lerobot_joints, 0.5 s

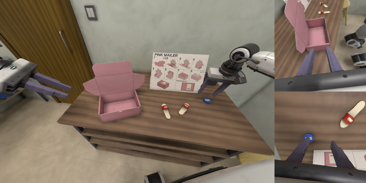R joints 80 83 -76 96 -98 87 -136, 441 -528 779, 15 -10 -98, 52 85 -1, 68. L joints 101 59 -94 83 -43 78 -69, 502 212 898, 0 -71 -71, -100 0 0, 36. Torso joints 192. Base. Head -14 43. Camera 151 -20 1166, 71 -17 -68, -24 -97 0
{"right_j1.pos": 80.1, "right_j2.pos": 83.3, "right_j3.pos": -76.0, "right_j4.pos": 96.0, "right_j5.pos": -98.3, "right_j6.pos": 86.9, "right_j7.pos": -136.2, "right_grip.pos": 53, "left_j1.pos": 101.2, "left_j2.pos": 59.5, "left_j3.pos": -94.3, "left_j4.pos": 83.4, "left_j5.pos": -43.5, "left_j6.pos": 77.7, "left_j7.pos": -68.6, "left_grip.pos": 28, "t1.pos": 191.6, "forward.pos": 0.0, "left.pos": 0.0, "turn_left.pos": 0.0, "pan.pos": -13.6, "tilt.pos": 42.9}

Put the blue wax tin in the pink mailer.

{"right_j1.pos": 78.3, "right_j2.pos": 86.3, "right_j3.pos": -75.7, "right_j4.pos": 90.6, "right_j5.pos": -98.3, "right_j6.pos": 83.3, "right_j7.pos": -140.4, "right_grip.pos": 53, "left_j1.pos": 101.1, "left_j2.pos": 59.3, "left_j3.pos": -94.3, "left_j4.pos": 83.4, "left_j5.pos": -43.6, "left_j6.pos": 77.8, "left_j7.pos": -68.7, "left_grip.pos": 28, "t1.pos": 191.6, "forward.pos": 0.0, "left.pos": 0.0, "turn_left.pos": 0.0, "pan.pos": -13.5, "tilt.pos": 42.9}
